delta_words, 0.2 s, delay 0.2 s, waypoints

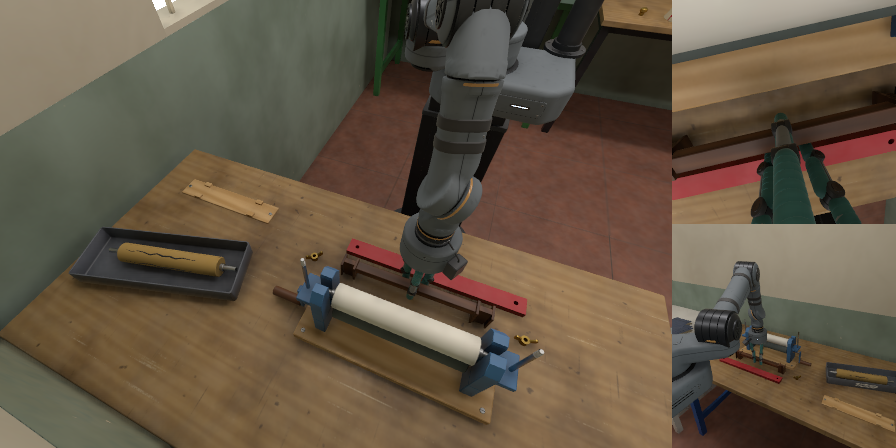R 156 648 319, 0 100 -1, -99 0 -12, 33. Base. Camera 690, -2 80 60, 100 2 0

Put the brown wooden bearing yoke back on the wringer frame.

R up 62 cw 1 close 33 B500499500
